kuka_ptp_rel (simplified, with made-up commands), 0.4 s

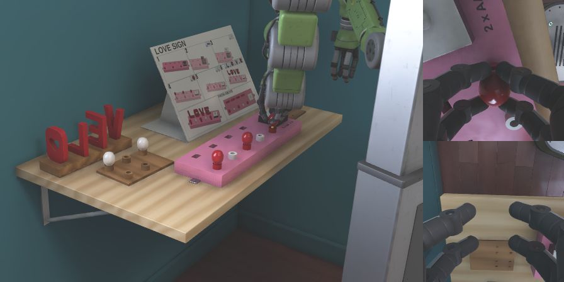R joints 33 -24 80 58 117 151 -26, 404 -408 175, 0 0 -100, -35 94 0, 30, tips 18 -23 146, 18 23 147, -18 23 146, -18 -23 147. L joints -43 28 -1 81 127 138 166, 439 -140 80, 0 0 -100, -100 9 0, 3, tips 19 9 145, 18 -10 145, -18 -11 145, -18 12 146. Torso joints 767. Base. Camera -723 1113 732, 69 -60 -40, -64 -76 4

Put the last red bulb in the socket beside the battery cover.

R: PTP_REL {A1 -0.07, A2 0.10, A3 -0.03, A4 -0.08, A5 -0.04, A6 0.02, A7 0.04}
R: GRIP(29.8)
L: PTP_REL {A1 0.14, A2 -1.68, A3 3.30, A4 -1.86, A5 0.63, A6 -0.71, A7 -46.63}
L: GRIP(0.0)
